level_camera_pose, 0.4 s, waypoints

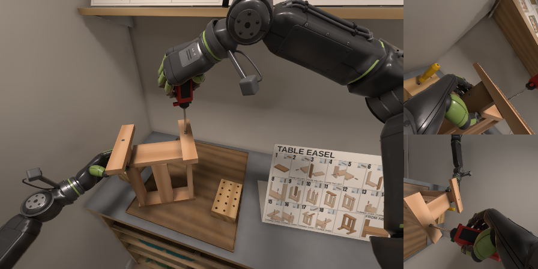R -50 166 406, -15 71 69, -96 8 -28, 36, tips 15 18 125, 25 68 124, 4 69 124, -13 70 121, -27 68 109. L -242 387 363, 98 0 21, 21 2 -98, 53, tips 15 -14 124, 21 -82 125, 4 -82 125, -12 -82 122, -27 -77 109. Base. Head -13 38. Camera 640, 0 61 79, 100 0 0
R487542351485571569404508472036t500500500i500500500m500500500r500500500l500500500 L439597341598500521521502402053t500500500i500500500m500500500r500500500l500500500 B500500500 E500500

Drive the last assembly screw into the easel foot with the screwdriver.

R488544352488572568404508475020t516563461i496471488m500487496r500493498l502497499 L440597341598500521521502402038t504448479i500531492m500518496r500507500
